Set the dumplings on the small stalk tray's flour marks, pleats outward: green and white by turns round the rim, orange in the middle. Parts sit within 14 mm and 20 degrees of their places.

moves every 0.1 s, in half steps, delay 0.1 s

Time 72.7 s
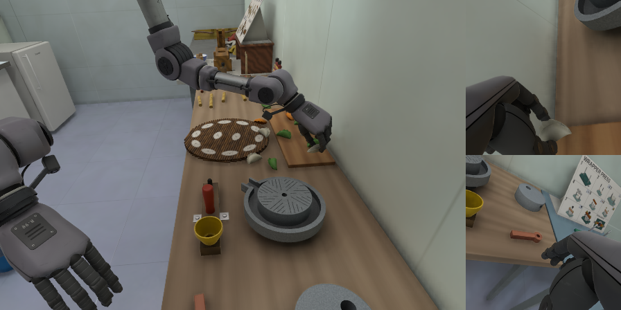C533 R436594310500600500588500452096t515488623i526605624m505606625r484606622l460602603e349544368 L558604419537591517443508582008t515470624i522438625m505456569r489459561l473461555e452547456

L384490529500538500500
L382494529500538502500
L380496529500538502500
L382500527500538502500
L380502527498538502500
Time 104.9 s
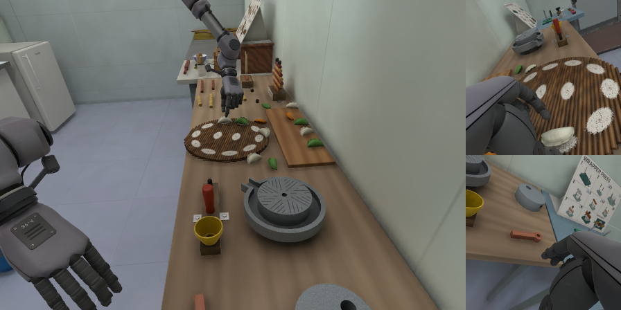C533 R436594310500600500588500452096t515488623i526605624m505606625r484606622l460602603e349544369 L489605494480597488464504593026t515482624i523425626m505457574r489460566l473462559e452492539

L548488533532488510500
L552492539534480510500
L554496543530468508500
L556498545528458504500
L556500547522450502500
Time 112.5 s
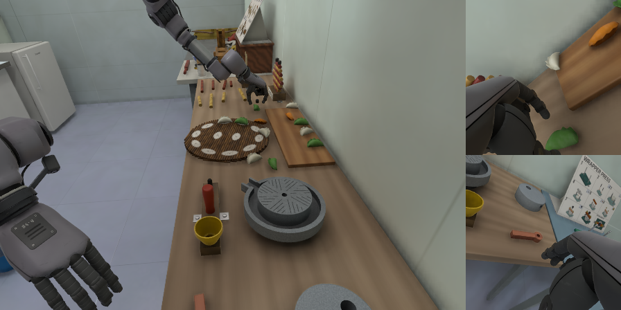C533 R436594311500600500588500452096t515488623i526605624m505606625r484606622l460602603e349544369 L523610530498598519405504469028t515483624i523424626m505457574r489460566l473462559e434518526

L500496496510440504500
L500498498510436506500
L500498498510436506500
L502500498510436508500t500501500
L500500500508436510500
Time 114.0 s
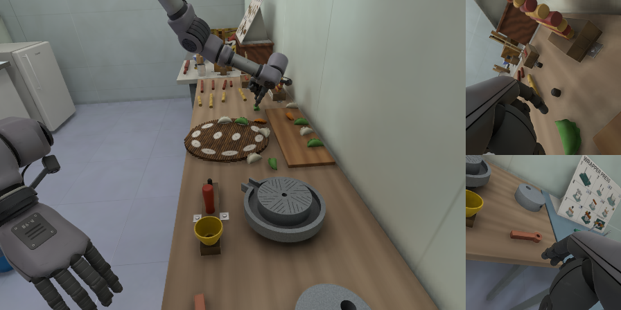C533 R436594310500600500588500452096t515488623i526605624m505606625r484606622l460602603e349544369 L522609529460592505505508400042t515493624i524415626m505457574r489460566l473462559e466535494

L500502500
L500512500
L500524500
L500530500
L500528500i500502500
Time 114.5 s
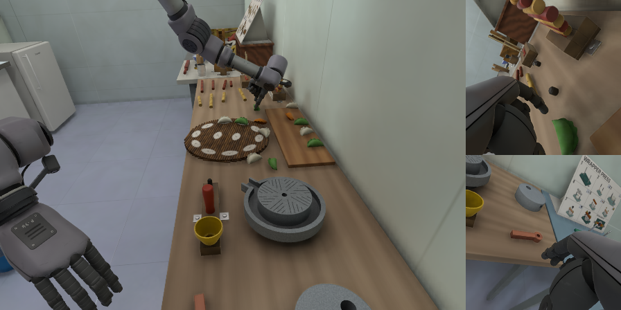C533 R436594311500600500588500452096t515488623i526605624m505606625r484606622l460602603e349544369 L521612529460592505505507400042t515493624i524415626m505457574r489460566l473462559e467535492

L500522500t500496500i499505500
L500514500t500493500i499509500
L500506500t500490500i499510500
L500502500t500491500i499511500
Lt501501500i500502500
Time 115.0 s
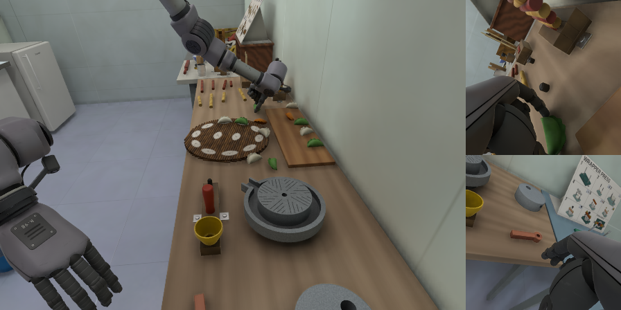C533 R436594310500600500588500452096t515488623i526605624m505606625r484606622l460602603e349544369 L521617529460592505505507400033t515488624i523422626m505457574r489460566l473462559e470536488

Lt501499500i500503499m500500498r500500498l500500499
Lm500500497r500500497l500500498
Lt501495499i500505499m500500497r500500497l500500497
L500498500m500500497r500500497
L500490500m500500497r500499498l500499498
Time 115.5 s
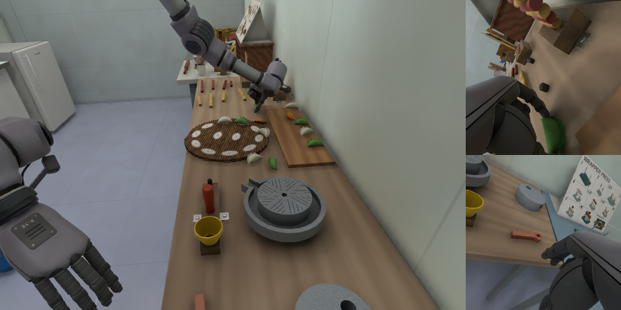C533 R436594311500600500588500452096t515488623i526605624m505606625r484606622l460602603e349544369 L521617529461592505505507400032t515488624i523424625m505457571r489460563l473462557e470536488

L500480500t500496500
L498468494500504498500r500499499
L494462480500508494500
L482464454498518486500
L475468430496528480500
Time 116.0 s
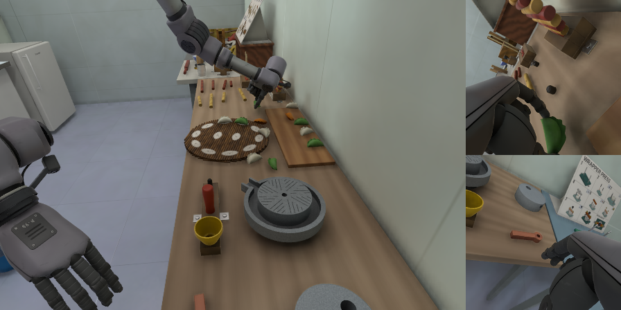C533 R436594311500600500588500452096t515488623i526605624m505606625r484606622l460602603e349544369 L521611527463593506503508400031t515487624i523424625m505457568r488459561l473462555e463536494

L465478412494536474500
L465482402490540470500
L463488398486542470500
L463490398484544472500
L463494398482544472500
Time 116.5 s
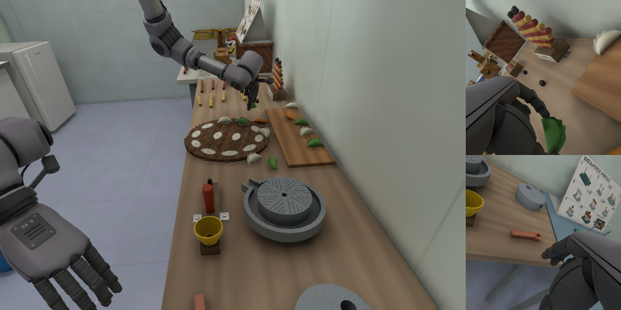C533 R436594310500600500588500452096t515488623i526605624m505606625r484606622l460602603e349544369 L514605505487599508473504404031t515486624i523425625m505457568r488459561l473462555e436539501

L465496400480544472500
L465498400478544474500
L467500400478546476500
L469504404476544478500
L469506404474544480500
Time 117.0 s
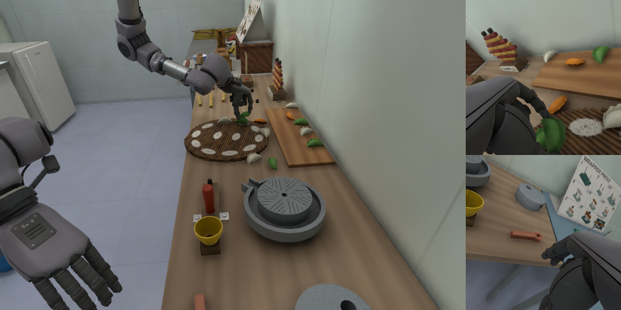C533 R436594310500600500588500452096t515488623i526605624m505606625r484606622l460602603e349544369 L505603479511599492438500422030t515486624i523425625m505457568r488459561l473462555e410540494

L467506404470546480500
L469508404470546482500
L471510404468546486500
L473514406468546488500
L477516418472540492500
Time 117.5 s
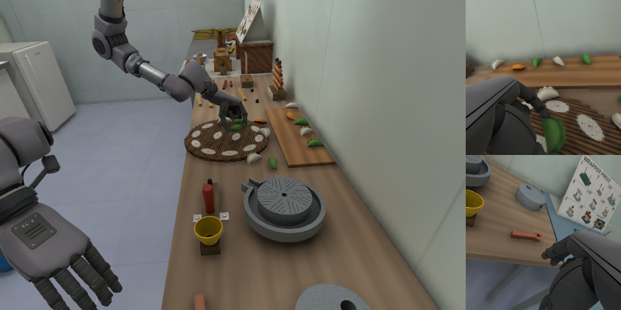C533 R436594311500600500588500452096t515488623i526605624m505606625r484606622l460602603e349544369 L497605453517591462412496452030t515486624i523425625m505457568r488459561l473462555e394536487

L479518430476534494500t500496500i500504500
L487518448482524496500
L492518470488516498500
L496512486
hold
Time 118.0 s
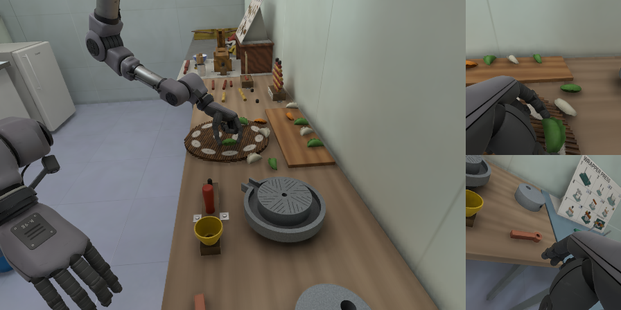C533 R436594310500600500588500452096t515488623i526605624m505606625r484606622l460602603e349544369 L492608437509582443403495477030t514486624i523426626m505457568r488459561l473462555e393537482

L500502498
hold
Lt501495500i500505500
hold
L500506500
L500516498
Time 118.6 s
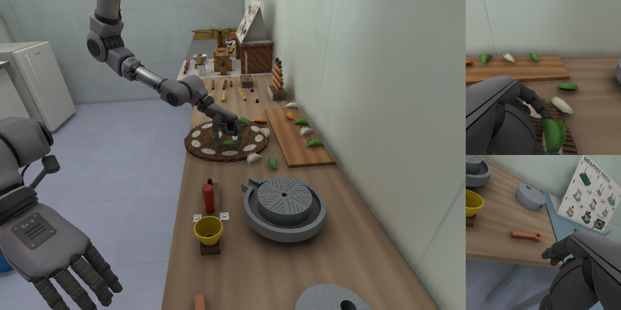C533 R436594310500600500588500452096t515488623i526605624m505606625r484606622l460602603e349544369 L492609436508581442403494478029t514485624i523426626m505457568r488459561l473462555e393537482

L500522498
L500520498500502500500
L500516500t500498500i500502500
L500512502t500501500i500499500
hold
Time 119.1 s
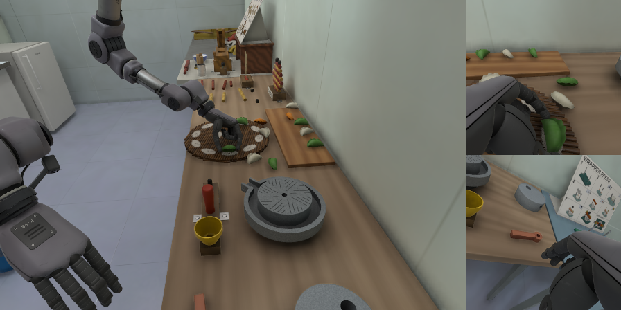C533 R436594310500600500588500452096t515488623i526605624m505606625r484606622l460602603e349544369 L492613436508581442402494479029t514485625i523426626m505457568r488459561l473462555e395538481

L500502500t500501500i500499500
Lt500501500i500499500
Lt500502500i500499500
Lt500506500i500495500
Lt500510500i501491500m500500503r500501503l500501502
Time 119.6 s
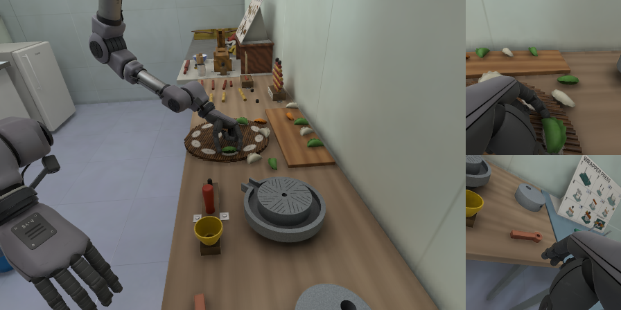C533 R436594311500600500588500452096t515488623i526605624m505606625r484606622l460602603e349544369 L492614436507581442402494479032t515487625i523423626m505457568r488459561l473462555e395539481

Lt501509499m500500504r500501504l500501503
Lt500503499i500496499m500500504r500501504l500501503
Lt500498500m500500503l500500502
L500492500t500496501
L500482500r500500501l500500501
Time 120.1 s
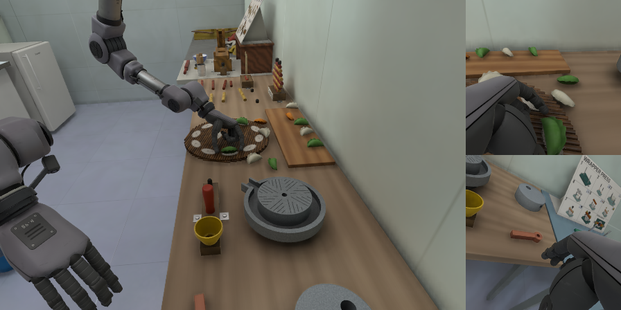C533 R436594310500600500588500452096t515488623i526605624m505606625r484606622l460602603e349544369 L492614436508581442402494479044t515495624i524415626m505457573r489460565l473463559e395539481

L504468506500498500500t500498500
L510456514502494500500
L524454532502486502500i500504500
L541464554502478504500t500497500i500506500
L555474573504472504500t500494500
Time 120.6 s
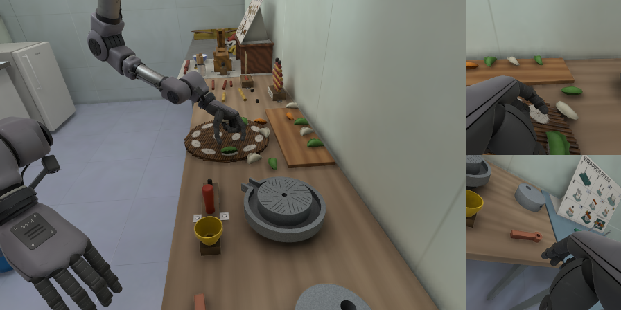C533 R436594310500600500588500452096t515488623i526605624m505606625r484606622l460602603e349544369 L495606439510582443404494474040t515492624i524416625m505457574r489460566l473463559e394537484

L563480583504466506500t500492500i500505500
L565486583504464506500t500501500i500502500
L569490585504464506500t500499500i500505500m500500498r500500498l500500498
L569492589504464506500t500501500i500502500m500500501r500500501l500499500
L571494593504462508500t500496500m500500501r500500501l500500501
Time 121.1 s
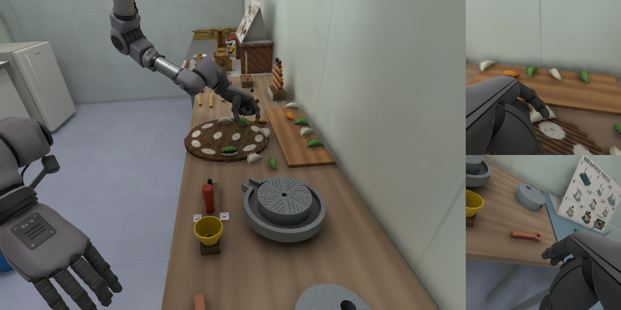C533 R436594310500600500588500452096t515488623i526605624m505606625r484606622l460602603e349544368 L511601460521584450415490448032t515487625i523423625m505457573r489460565l473463559e408535501

L573496593504460508500t500498500i500502500r500500501l500500501
L571498591504462508500t500496500i500504500m500500498r500500498l500500499
L569500591502462508500t500498500i500499500m500499500r500500499l500500499
L571502595502460508500i500498500r500500501l500500501
L571504591502462508500m500500501r500500501l500500501
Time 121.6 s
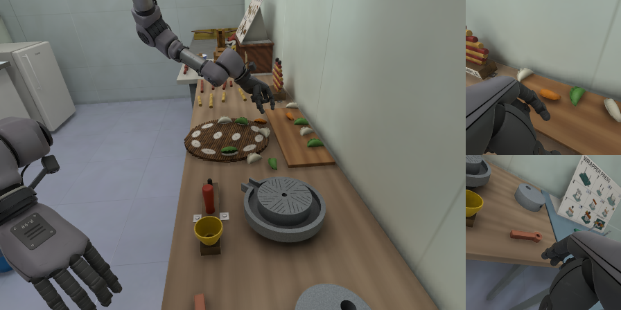C533 R436594310500600500588500452096t515488623i526605624m505606625r484606622l460602603e349544368 L530600484530587461439486422026t515483625i523427625m505457573r489460565l473462559e427531513

L571504589500462508500
L571506591500462510500
L571508593500460510500
L567510585500464508500
L559514575498468506500
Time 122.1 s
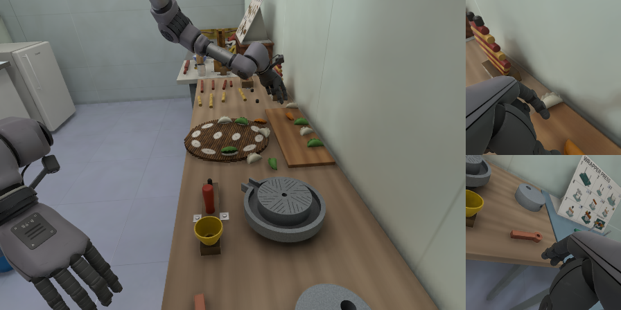C533 R436594311500600500588500452096t515488623i526605624m505606625r484606622l460602603e349544369 L549601509535589471470482406027t515483625i523425625m505456574r489460566l473462560e448529513

L545518558498474506500
L532518540500482504500
L518516520500490502500
L506510506
hold
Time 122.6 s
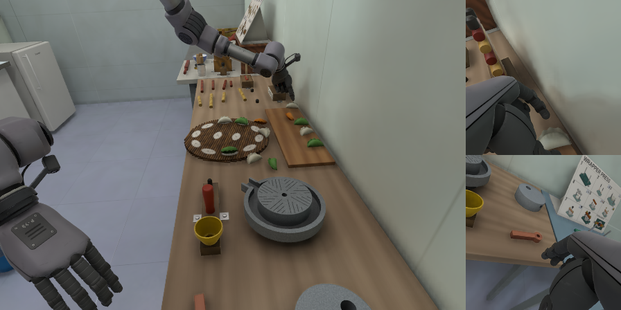C533 R436594310500600500588500452096t515488623i526605624m505606625r484606622l460602603e349544369 L561605522536590477490479403027t515483625i523425625m505456574r489460566l473462560e462530505

hold
L500500500
L500506500
L500518500
L500528500
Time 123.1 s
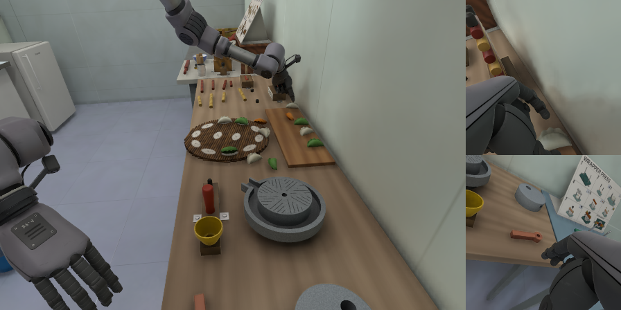C533 R436594311500600500588500452096t515488623i526605624m505606625r484606622l460602603e349544369 L561606523537590477490479403027t515483625i523425625m505456574r489460566l473462560e462531504

L500530500
L500526500t500496500i500503500
L500518500t500492500i500506500
L500512498t500490500i499509500
Lt500489500i499511500
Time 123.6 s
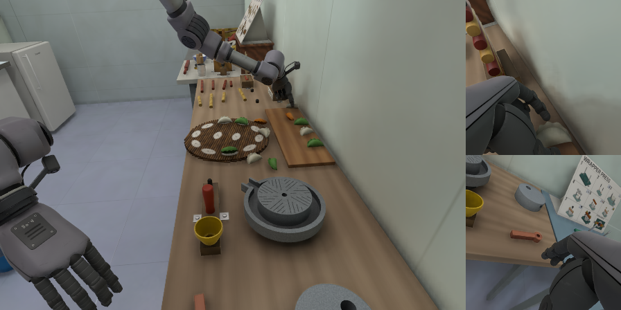C533 R436594310500600500588500452096t515488623i526605624m505606625r484606622l460602603e349544369 L561612523536590477490479403020t515478625i523429625m505456574r489460566l473462560e465533499

Lt500490500i499511500
Lt500496499i500504499m500500499r500500499l500500499
Lt500497499i500503499m500500497r500500497l500500497
Lt501493498i500505498
L500498502m500500497r500500497l500500497
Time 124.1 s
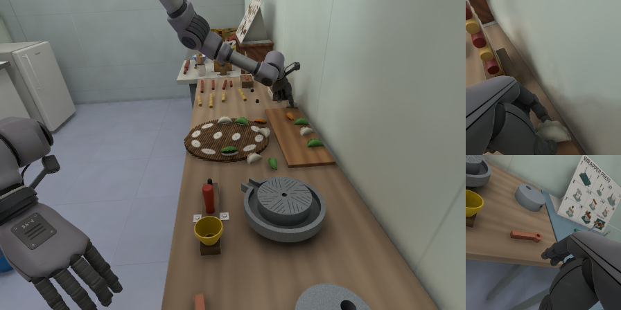C533 R436594310500600500588500452096t515488623i526605624m505606625r484606622l460602603e349544369 L561613523537590477490479403008t515470624i522437625m505456572r489460564l473462558e465533498

L500488502t501494499m500500497r500499498l500499498
L498478500502502500500r500499498
L494468488500510500500
L484464474500520500500m500500499
L472468456500536500500
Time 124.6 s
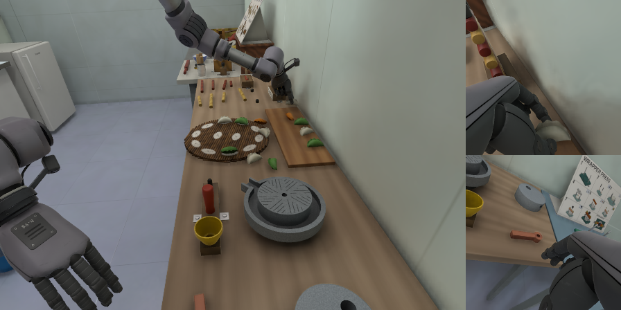C533 R436594310500600500588500452096t515488623i526605624m505606625r484606622l460602603e349544369 L560607521536590476486480403006t515469624i522438625m505456569r489459561l473461555e462532502

L463478440500548500500
L457484428500556500500
L455488424498558500500
L455492424498560500500
L457494426498560500500
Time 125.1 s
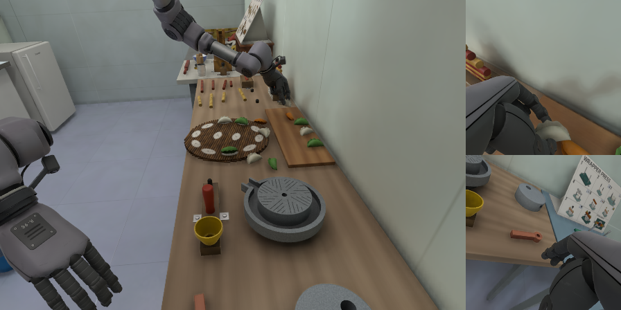C533 R436594310500600500588500452096t515488623i526605624m505606625r484606622l460602603e349544368 L549602504522591464445480419006t515468624i522438625m505456568r489459561l473461555e449528515

L457496424498560500500
L457496424498560500500
L457498424500558500500
L459498424500558500500
L461500426498556502500
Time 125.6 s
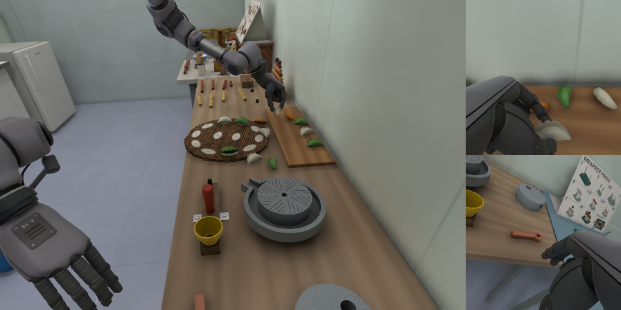C533 R436594311500600500588500452096t515488623i526605624m505606625r484606622l460602603e349544369 L536602484501591458412481457006t515468624i522438625m505456568r489459561l473461555e441526519

L461500426498556502500
L461502428500556500500
L459504424500556500500
L461504426498554500500
L459504426498556500500
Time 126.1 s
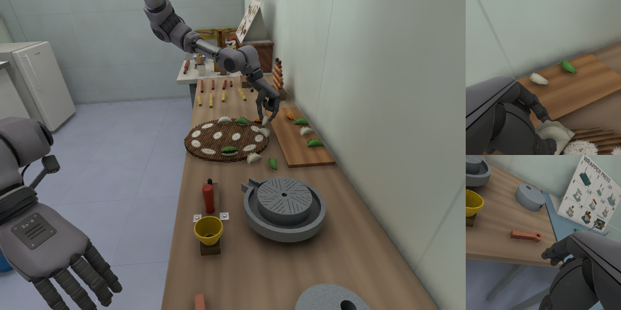C533 R436594311500600500588500452096t515488623i526605624m505606625r484606622l460602603e349544369 L525602465480591463402480504006t515468624i522438625m505456568r489459561l473461555e438529516

L459506426500556500500
L459510426500556502500
L463512432500550502500
L469512440500544500500
L474516456500534500500
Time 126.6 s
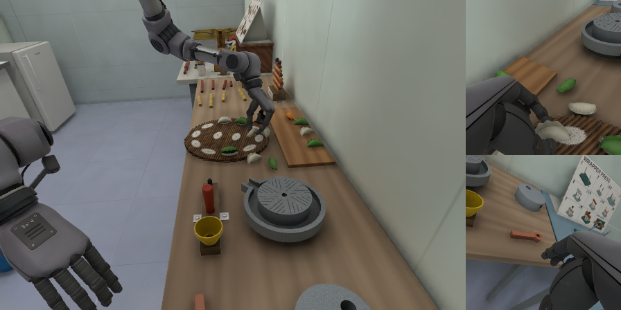C533 R436594310500600500588500452096t515488623i526605624m505606625r484606622l460602603e349544369 L513604447465591477415480549006t515468624i522438625m505456568r489459561l473461555e438537505

L482516470500522502500
L492510486500510502500
L498504494500504500500
hold
hold
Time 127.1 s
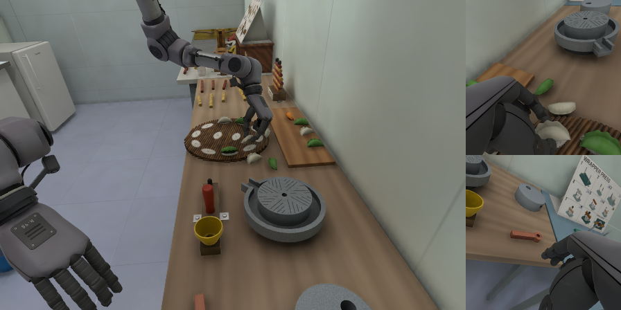C533 R436594310500600500588500452096t515488623i526605624m505606625r484606622l460602603e349544369 L510607441462591482423480561006t515468624i522438625m505456568r489459561l473461555e438541497

L500510502500498500500
L500522504500496500500
L498526502500496500500
L500522500t501497499i500503499
L500514500500498500500t500499500i500501500
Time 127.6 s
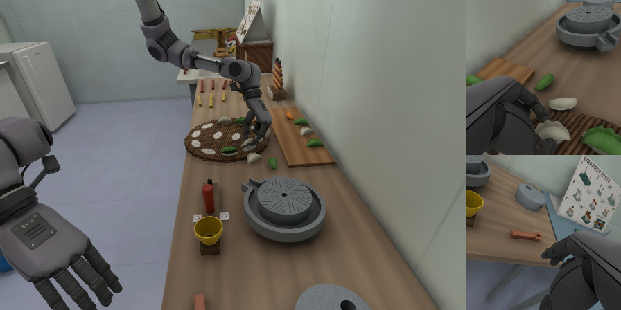C533 R436594310500600500588500452096t515488623i526605624m505606625r484606622l460602603e349544369 L510611442462591481422480559006t515468624i522438625m505456568r489459561l473461555e437542495

L500508500t500501500i500499500
hold
Lt500501500i500499500
L502500500t500501500i500499500
Lt500503500i500497500
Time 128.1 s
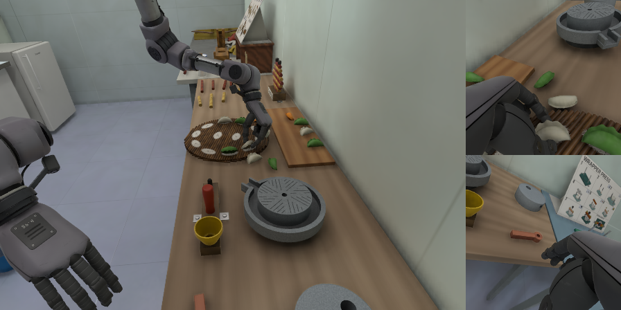C533 R436594310500600500588500452096t515488623i526605624m505606625r484606622l460602603e349544369 L510613442462591481422480559008t514470624i522437625m505456568r489459561l473461555e437542494

L502500498t501507500i501493500m500500502r500500502l500500501
Lt500510500i501490500m500500504r500501503l500501503
Lt500509500m500500504r500501504l500501503
Lm500500503l500501503
Lm500500502
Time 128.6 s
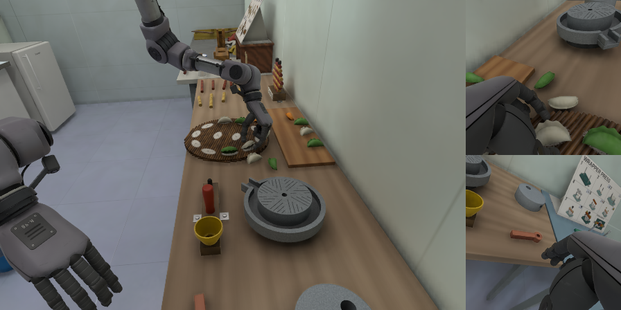C533 R436594310500600500588500452096t515488623i526605624m505606625r484606622l460602603e349544369 L510613441462591481422480559024t515480624i523427625m505456572r489460565l473462558e437542494

L500498500r500500501
L500488500m500500501
L500476502
L502462506500494498500
L504452508502486498500t500501500i500498501
L508456518508472494500
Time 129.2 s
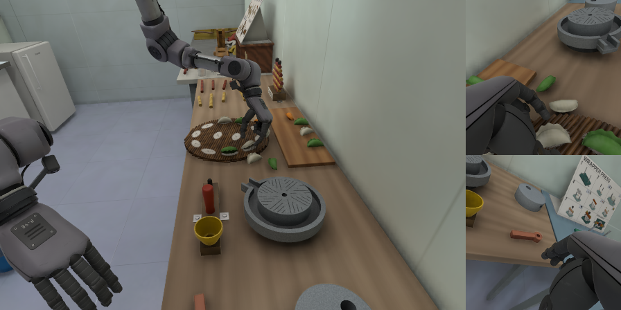C533 R436594310500600500588500452096t515488623i526605624m505606625r484606622l460602603e349544369 L511608442463591480421480557026t515482624i523426625m505457574r489460566l473463559e437541497

L514468526512460492500i500499500
L516478530514450492500
L518486532516448492500
L520492532516448494500
L520496532518446496500
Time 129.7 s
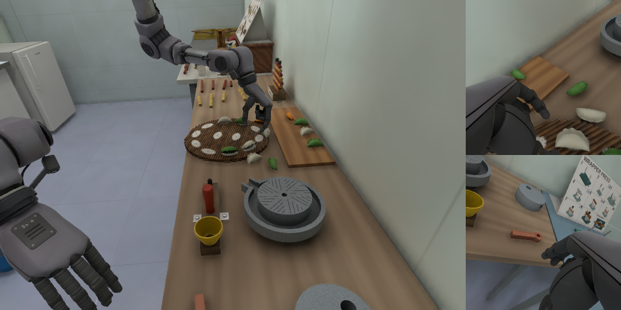C533 R436594311500600500588500452096t515488623i526605624m505606625r484606622l460602603e349544369 L515600448476595479405481523027t514483624i523424625m505457574r489460566l473463559e429540500

L520498532520446496500
L520502532520444498500
L520506532520446500500
L524510534520446502500
L522512530518450504500
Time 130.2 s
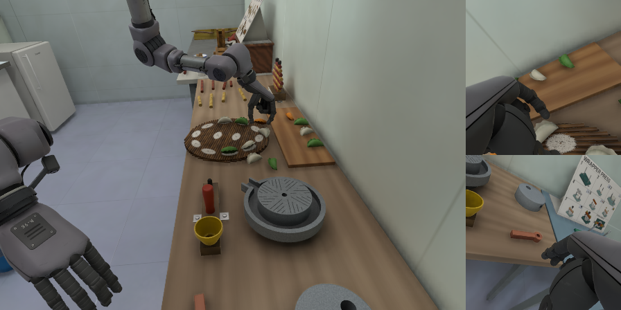C533 R436594310500600500588500452096t515488623i526605624m505606625r484606622l460602603e349544369 L520600457487598486405484473027t514483624i523424625m505457574r489460566l473463559e427544490

L518516526516456504500
L514520518512466504500
L508522512510478504500
L504514506506490502500
hold
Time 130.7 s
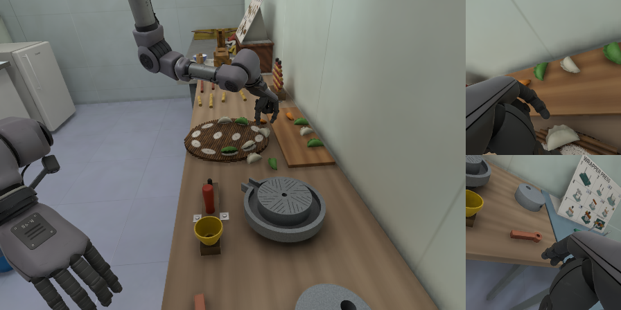C533 R436594310500600500588500452096t515488623i526605624m505606625r484606622l460602603e349544369 L525604464488599493421486440027t514483624i523424625m505457574r489460566l473463559e433547480

hold
hold
L500512500
L500524500
L500530500
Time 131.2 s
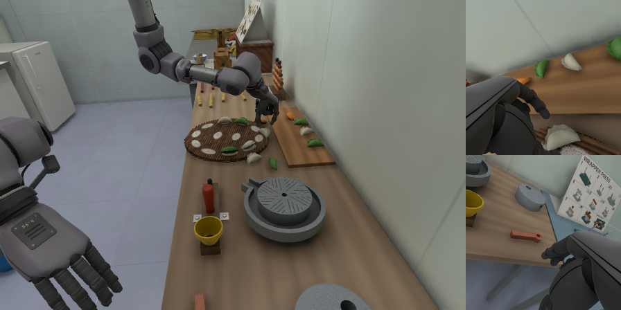C533 R436594311500600500588500452096t515488623i526605624m505606625r484606622l460602603e349544369 L525606464488599494422487439027t514483624i523424625m505457574r489460566l473463559e434548479

L500528500t501498500i500501500
L500524500t501494500i500505500
L500516500t500491500i499508500
Lt500489500i499510500
Lt500489500i499511500
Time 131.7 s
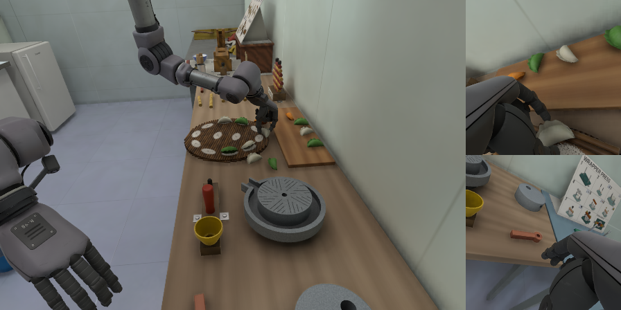C533 R436594310500600500588500452096t515488623i526605624m505606625r484606622l460602603e349544369 L525612464488599494422487439017t515476625i522431626m505457574r489460566l473463559e434548477

Lt500499500i500502500
Lt500497499i499504499m500500498r500500498l500500499
L500498500m500500497r500500497l500500498
L500488500t501495499i500505499m500500497r500500497l500500497
L498476500500504500500m500500497r500500497
